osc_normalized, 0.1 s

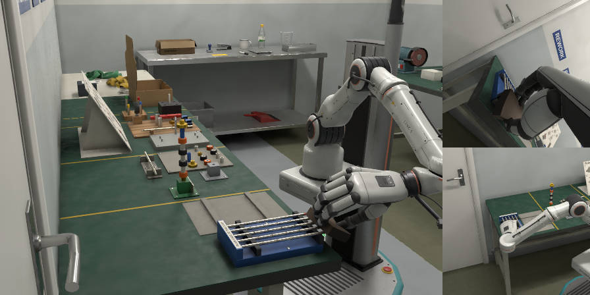R 502 427 59, 32 -59 -74, 84 -18 51, 44, tips 20 32 177, 30 98 178, 5 97 178, -18 90 173, -39 93 155. Base. Camera 1304 1077 600, -55 -77 -33, -81 58 0

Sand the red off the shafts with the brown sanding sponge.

[0.019, 0.062, -0.002, -0.037, 0.011, 0.002, 0.57, 0.000, 0.000, 0.000, 0.000, 0.000, 0.000, 0.000, 0.000, 0.000, 0.000, 0.000, 0.000, 0.000, 0.000, 0.000, 0.000, 0.000, 0.000]
